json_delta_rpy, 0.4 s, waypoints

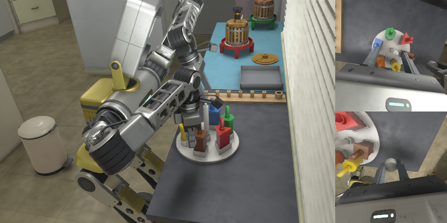R 325 -151 148, 0 -1 -100, 46 -89 1, 31. L 324 40 210, 38 3 -93, 11 -99 1, 63. Base. Camera 586 -871 765, -34 76 -55, 93 35 -10

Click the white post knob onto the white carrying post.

{"right": {"position": {"x": 2.3, "y": 79.1, "z": 44.9}, "rotation": {"roll": 0.3, "pitch": -0.6, "yaw": 0.4}, "grip": 0.19}, "left": {"position": {"x": -2.7, "y": 92.8, "z": 21.8}, "rotation": {"roll": -1.2, "pitch": 10.1, "yaw": -0.2}, "grip": 0.73}, "base": {"forward": -0.6, "left": -0.1, "turn_left": 0.0}}
